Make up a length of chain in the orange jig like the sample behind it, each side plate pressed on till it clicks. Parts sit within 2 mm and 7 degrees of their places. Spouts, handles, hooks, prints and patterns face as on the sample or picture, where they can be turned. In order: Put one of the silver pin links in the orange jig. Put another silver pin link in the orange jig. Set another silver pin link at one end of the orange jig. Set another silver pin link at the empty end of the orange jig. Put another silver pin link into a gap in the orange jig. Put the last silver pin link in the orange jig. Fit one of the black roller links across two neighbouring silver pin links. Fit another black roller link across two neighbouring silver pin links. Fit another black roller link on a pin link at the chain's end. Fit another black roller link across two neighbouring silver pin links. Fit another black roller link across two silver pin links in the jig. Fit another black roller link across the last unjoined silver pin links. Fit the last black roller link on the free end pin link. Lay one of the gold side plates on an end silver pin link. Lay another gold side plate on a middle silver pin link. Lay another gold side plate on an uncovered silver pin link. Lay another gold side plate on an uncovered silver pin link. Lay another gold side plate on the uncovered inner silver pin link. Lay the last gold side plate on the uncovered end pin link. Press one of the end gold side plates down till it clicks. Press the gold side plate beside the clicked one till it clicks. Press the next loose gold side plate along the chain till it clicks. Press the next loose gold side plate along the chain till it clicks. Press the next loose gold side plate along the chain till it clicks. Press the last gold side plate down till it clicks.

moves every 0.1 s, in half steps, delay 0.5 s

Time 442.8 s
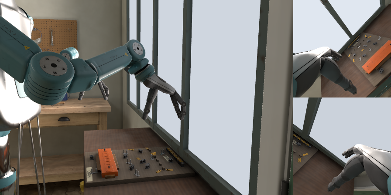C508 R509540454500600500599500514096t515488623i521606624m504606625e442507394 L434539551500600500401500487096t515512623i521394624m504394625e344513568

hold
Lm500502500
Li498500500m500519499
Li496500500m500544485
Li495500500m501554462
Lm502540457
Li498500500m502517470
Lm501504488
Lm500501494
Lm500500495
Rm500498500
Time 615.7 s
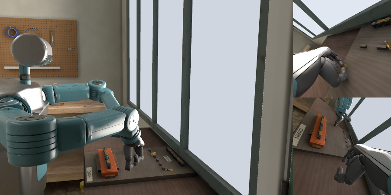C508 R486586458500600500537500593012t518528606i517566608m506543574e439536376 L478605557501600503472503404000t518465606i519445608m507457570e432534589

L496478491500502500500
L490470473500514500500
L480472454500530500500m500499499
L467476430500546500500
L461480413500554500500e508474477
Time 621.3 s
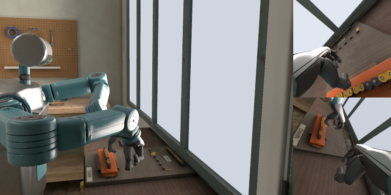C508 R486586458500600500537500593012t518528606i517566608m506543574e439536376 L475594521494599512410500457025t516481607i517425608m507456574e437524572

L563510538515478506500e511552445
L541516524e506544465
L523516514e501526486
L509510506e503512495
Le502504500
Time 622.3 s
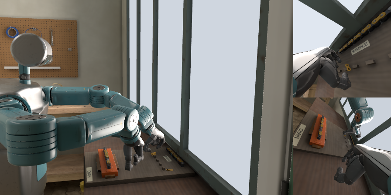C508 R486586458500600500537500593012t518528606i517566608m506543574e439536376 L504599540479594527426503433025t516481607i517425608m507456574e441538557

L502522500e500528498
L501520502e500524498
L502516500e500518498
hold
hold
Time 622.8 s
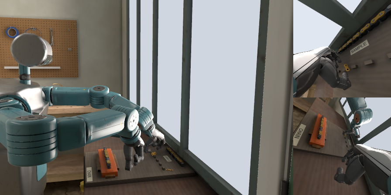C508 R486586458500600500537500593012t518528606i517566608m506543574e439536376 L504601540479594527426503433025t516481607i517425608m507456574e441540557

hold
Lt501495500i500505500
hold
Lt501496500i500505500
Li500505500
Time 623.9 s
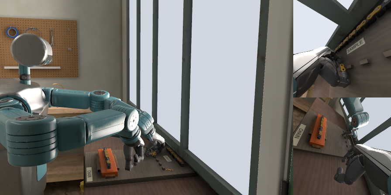C508 R486586458500600500537500593012t518528606i517566608m506543574e439536376 L505605540479594527426503433016t517476606i517433608m507456574e441544556

Lt500497499i500503499m500500497
Lt500498500m500500497
Lm500500497
hold
hold
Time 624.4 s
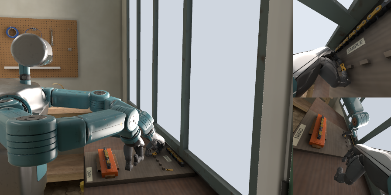C508 R486586458500600500537500593012t518528606i517566608m506543574e439536376 L505605540479594527426503433014t517475606i518435608m507456571e441544556

L500490500
L498476500e501500506
L491458494499498498500e499492514
L479450485495492495500
L457462467487482487500e499478529
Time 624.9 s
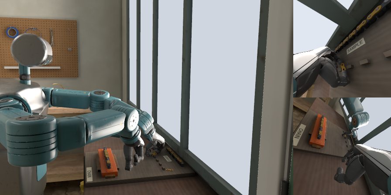C508 R486586458500600500537500593012t518528606i517566608m506543574e439536376 L505605540479594527426503433013t517474607i518435608m507456568e441544556

L436482452479472476500e498488533
L425494445477468474500e498486526
L427500445479468474500e500474508
L444510458486474480500e500476498
L463520473491482487500e499484494
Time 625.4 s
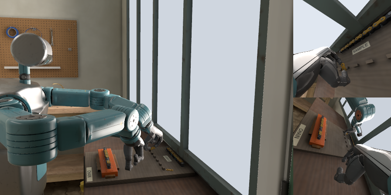C508 R486586458500600500537500593012t518528606i517566608m506543574e439536376 L500595536483596521431504428013t517474607i518436607m507456568e440541561

L479528485493492494500e499490494
L488532491e502502492
L495534495500498500500
L499532498
L502522500500500500500
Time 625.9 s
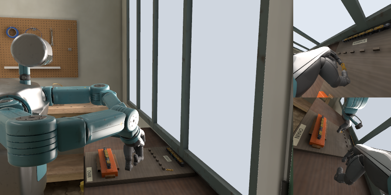C508 R486586458500600500537500593012t518528606i517566608m506543574e439536376 L484597523501600503451503413013t517474607i518436607m507456568e440536564

L500514502
hold
L500502500
hold
hold
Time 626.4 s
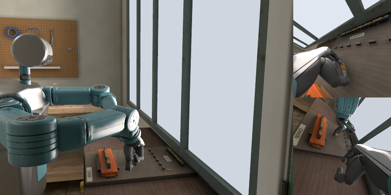C508 R486586458500600500537500593012t518528606i517566608m506543574e439536376 L483605523502600503452503412013t517474607i518436607m507456568e440539562

Li500501500
Lt500501500i500501500
Li500499500
Lt500502500i500498500
Lt500503500i500497500
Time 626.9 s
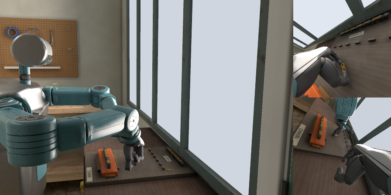C508 R486586458500600500537500593012t518528606i517566608m506543574e439536376 L483605523502600503452503412013t517474607i518436607m507456568e440539563

Lt500504500i500497500
Lt499506501i499494500m500500502
Lt499505500m500500504
Lt499504500m500500505
hold
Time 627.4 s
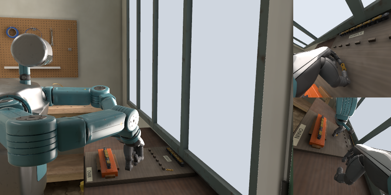C508 R486586458500600500537500593012t518528606i517566608m506543574e439536376 L483605523502600503452503412017t517476606i518433608m507456568e440539563

Lt501502500
hold
L500494500t501501500m500500501
L500484500t501500500
L502478500500510500500t500498500
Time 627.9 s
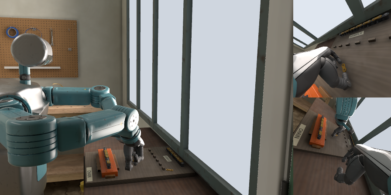C508 R486586458500600500537500593012t518528606i517566608m506543574e439536376 L483605523502600503452503412025t516482606i517428608m507456573e440539563

L502480500500530500500t500497500
L502488500500546500500t499497500
L502492500500554500500e490476543
L500494500500556500500e487474546
L500494500500556500500
L502498500500556500500
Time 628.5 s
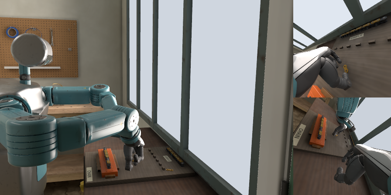C508 R486586458500600500537500593012t518528606i517566608m506543574e439536376 L484601523502600502440503420023t517480606i517428608m507456574e440536565

L504496499500556500500
L502496500500556500500
L502496500498556500500e478488548
L502498500498556500500
L502496500500556500500
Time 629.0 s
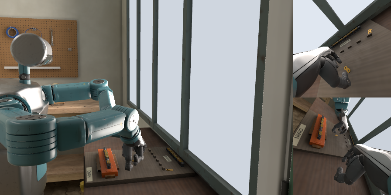C508 R486586458500600500537500593012t518528606i517566608m506543574e439536376 L484600523503600502410503456022t516479606i517428608m507456574e437532577

L502496500500556500500
L502496500500556500500
L502500500500556500500e484488523
L502500500500556502500
L502502500500546502500
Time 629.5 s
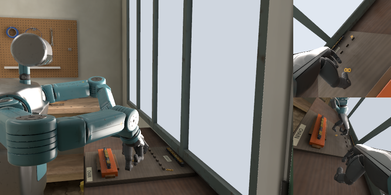C508 R486586458500600500537500593012t518528606i517566608m506543574e439536376 L485599522503600500400503507022t516479606i517428608m507456574e431530589

L502506500498530500500
L500510500498516500500
L500506500500506500500
hold
hold
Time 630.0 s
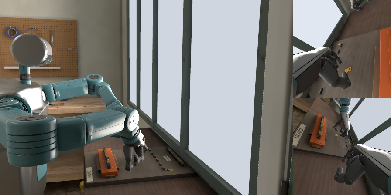C508 R486586458500600500537500593012t518528606i517566608m506543574e439536376 L485599522502600498415503553022t516479606i517428608m507456574e427527595

L500506498t501496500i501505500
L500512498500502500500
L500520498t501496500i501505500
L500524498i500503500
L500522498t500498500
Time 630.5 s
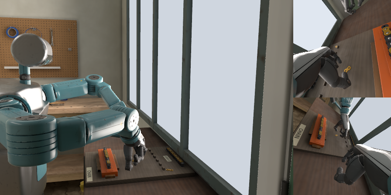C508 R486586458500600500537500593012t518528606i517566608m506543574e439536376 L485600522502600498419503559022t516479606i517428608m507456574e427528596

L500516500t500498500
L500508500t499500499i500502499m500500499
Lt500499500i501503499m500500497
hold
Lm500500497
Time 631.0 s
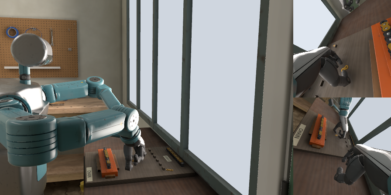C508 R486586458500600500537500593012t518528607i517566608m506543574e439536376 L485605522502600498420503560014t517474606i517434608m507456574e428531595

Lt501498501i500502501m500500503
Lt501496501i500504501
L502502500t500495501i500504501
Lt500495500i500505500
L502502500t500496500i500505500
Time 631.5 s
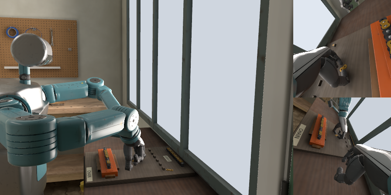C508 R486586458500600500537500593012t518528606i517566608m506543574e439536376 L485605522502600498420503560010t517472606i518437607m507456572e428532595

L500502500t500497500i500505500
Lt500497500i500505500
Lt500497500i500505500
Lt500501499i500501499
Lt501498498i501503498m500500498
Lt501497498m500500497
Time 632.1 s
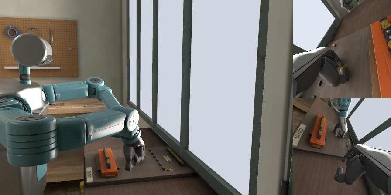C508 R486586458500600500537500593012t518528606i517566608m506543574e439536376 L485605522502600498420503560002t517467606i519444608m507456575e428532595

Li501504498m500500497
Lm500500497
Lm500500497
Lm500500497
L500500500
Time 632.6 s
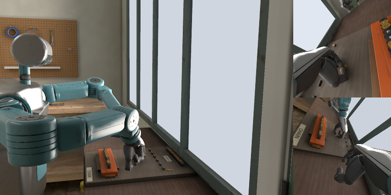C508 R486586458500600500537500593012t518528607i517566608m506543574e439536376 L485605522502600498420503560000t518466606i519446608m507456573e428532595

L497488497m500500497
L491476494500498500500
L479470485500482500500t500497498m500500497
L463472475500464500500
L452474462500450500500
L443476455500442500500e525490457
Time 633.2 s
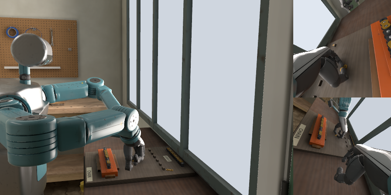C508 R486586458500600500537500593012t518528607i517566608m506543574e439536376 L485604522502600498420503560000t518466607i519446608m507456568e428531595

L437476452500438500500e534486434
L437476454500436500500e536486418
L440480457500438502500
L448482461500442502500
L460496470500458502500
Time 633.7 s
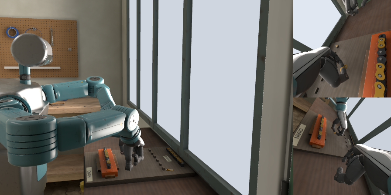C508 R486586458500600500537500593012t518528606i517566608m506543574e439536376 L476598515503600498406503535000t518466606i519446608m507456565e430529590

L474504481502478500500
L486508490502492500500
L495506497
hold
hold
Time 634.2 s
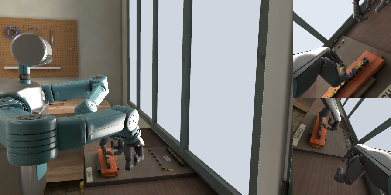C508 R486586458500600500537500593012t518528606i517566608m506543574e439536376 L461592504503600499402503482000t518466606i519446608m507456565e438528570

hold
L500502500
L502506500501500502500
L502506500
L500506500
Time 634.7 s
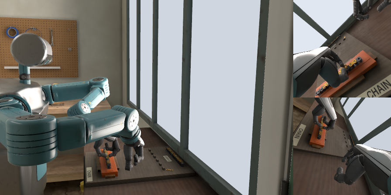C508 R486586458500600500537500593012t518528606i517566608m506543574e439536376 L458594502503600500403503475000t518466606i519446608m507456565e439529567

hold
L498506500
L500506500
L500506500
L500504500
hold
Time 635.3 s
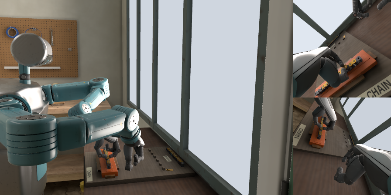C508 R486586458500600500537500593012t518528606i517566608m506543574e439536376 L458595502502600501403502475000t518466606i519446608m507456565e439530567

hold
R508502508 Lt500499499i500502499
R518506519500498500500 Lt500500501i500501500
R532512537500496498500 Lt500501500i500499500
R545516552500494498500 L500500502t500502500i500498500
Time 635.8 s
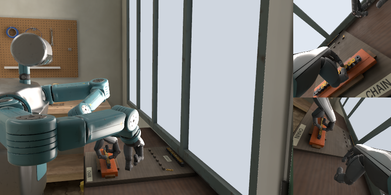C508 R486586458500600500537500593012t518528606i517566608m506543574e439536376 L458596502502600501403502475000t518466606i519446608m507456565e439530566

R557518563502494500500e561500562 L501490506t500503500i500497500
R566522569502494500500e563502571 L501480513500502500500t500505500i499492500m500500502e494480515
R567522572502492499500e559508578 L500478535500512500500t500506500i499490500m500501506e486474548
R567522574503492497500 L500480560500524500500t500503500m500500506e473478586
R567522574503492497500 L500484584500534500500m499500506e455486619
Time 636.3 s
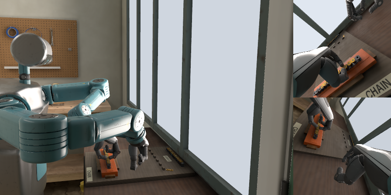C508 R494589467500600501534499594012t518528606i517566608m506543574e447536382 L458596502502600501403502476002t518467607i519444608m507456565e439531566

R565522571502492499500 L501486597500538502500i499499500e434488636
R557522563500494498500 L500490603500540502500m500500503e413488638
R546520550500494498500 L499488605500540502500t499499500
R531518532 L499488605500540500500m500500501
R518518519 L501490605500540500500
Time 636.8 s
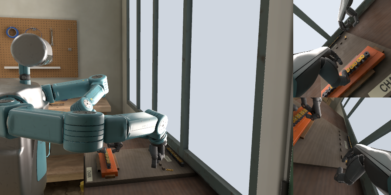C508 R512595487500600503527497596012t518528606i517566608m506543574e462539404 L458591517502600501400502495012t518472607i518434608m506457572e434526583

R508512508 L501490605501540502500
L501488605501540502500
L502488603500540502500
L500488601500540500500
L500492586500538500500
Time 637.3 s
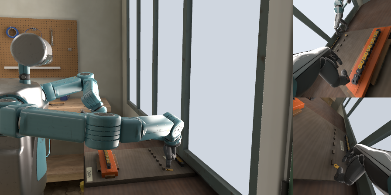C508 R521600497500600503523497597012t518528606i517566608m506543574e467544421 L458588545501600500405501531011t517472607i517434608m506457574e406525616

L500496568502534500500
L501504546502522500500
L499510529
L499508514
hold
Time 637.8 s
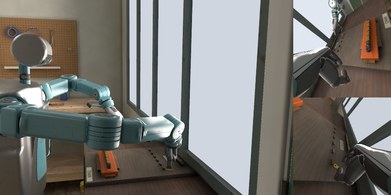C508 R521600497501600503523497597012t518528606i517566608m506543574e467544422 L459585570500600499421501562011t517472607i517434608m506457574e382529626

hold
hold
hold
R500504500
R500512500
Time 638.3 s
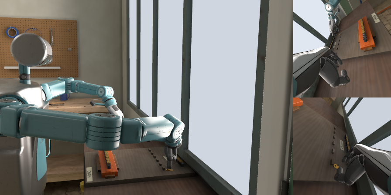C508 R521600497501600503523497597012t518528606i517566608m506543574e467544421 L459586575500600499426500567011t517472607i517434608m506457574e379531627

R498520500
R498522500
R500520500
R500514500
R500508500
hold
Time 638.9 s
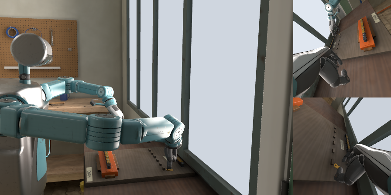C508 R521602497501600503524497597012t518528606i517566608m506543574e467545422 L459586575500600500426500567011t517472607i517434608m506457574e380531627

hold
Rt500505500i501495500
hold
Ri501495500
Ri500495500
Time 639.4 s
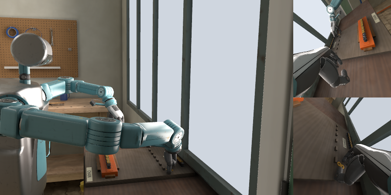C508 R521605497501600503523497597012t518528606i517566608m506543574e467547422 L458586575500600500426500567011t517472607i517434608m506457574e380531627

R500504500t500502500i500495500
Rt500502500i501495500
Rt500503500i501495500
Rt500503500i501495500
R500502498t500503500i500495500
Rt500500499i500499499
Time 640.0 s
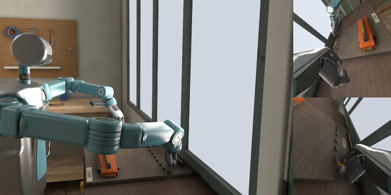C508 R521605497501600503524497597003t518533606i518558608m506543574e467547422 L458586575500600500426500567011t517472607i517434608m506457574e380531627

Rt500503497i500497497m500500498
R500504498m500500497
Ri501496498m500500497 L500500500
Rm500500497
Rm500500497
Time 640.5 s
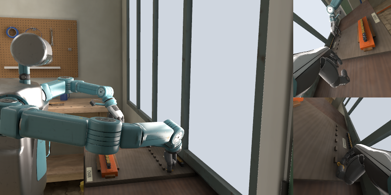C508 R521605497501600503523497597000t518534607i519554609m507543574e467547422 L458586575500600500426500567011t517472607i517434608m506457574e380531627

Rt500503499m500500497
hold
R498496500m500500497
R498484500
R497464503
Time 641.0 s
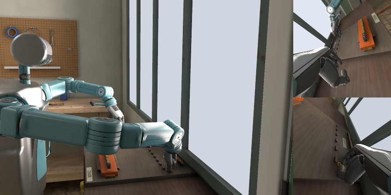C508 R521605497501600503524497597000t518535606i519555608m507544570e467547422 L459586575500600500426500567011t517472607i517434608m506457574e379531627

R490448508t500504498m500501498
R472450514500508500500
R449468525500526500500
R429484537500538500500
R415492543500540500500e498444493
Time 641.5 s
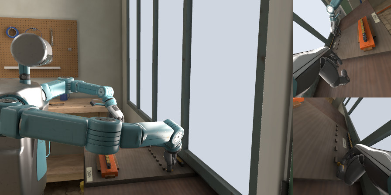C508 R521603496501600503524497597000t518534606i519554608m507544566e467545421 L459586575500600500426500567011t517472607i517434608m506457574e379531627

R408496548500542502500e500450508 Le500492500
R404496549501544502500
R406496549502546500500
R406494549500546500500
R406494549500546500500
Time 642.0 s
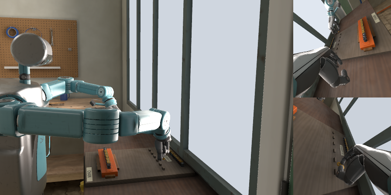C508 R509594503502600502542497591000t518534606i519554608m507545564e466534416 L459586575500600500426500567011t517472607i517434608m506457574e380531627

R408496550502544500500
R408496548502544500500e499492605
R406496547500544502500
R411496544500544502500
R425498539500544500500
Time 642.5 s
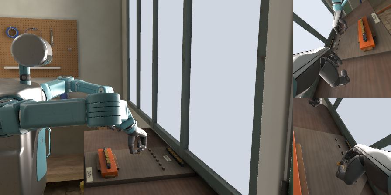C508 R481593517503600501577497564000t518534606i519554608m507545564e468530429 L459586575500600500426500567011t517472607i517434608m506457574e380530627

R443502530500534500500
R458510521500518502500e485528554
R476512513e494538525 L500500500
R490510506e498534510
R498506501e500520500
